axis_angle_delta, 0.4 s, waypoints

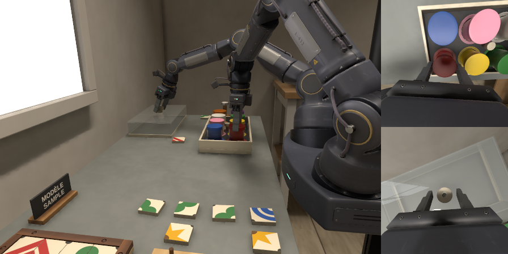R 695 -459 90, 42 -12 -90, -28 -96 0, 59. L 321 -180 95, 4 -1 -100, -15 -99 0, 59. Base. Camera 320 740 366, 18 -94 -29, -98 -18 -3

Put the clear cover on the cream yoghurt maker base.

right position: 0.0 0.0 0.0; rotation: 0.75 -0.62 0.21 0.1; gripper: 2.4
left position: 0.0 0.0 -0.1; rotation: 0.18 0.98 0.00 2.2; gripper: 7.1
base: 0.0 0.0 0.0
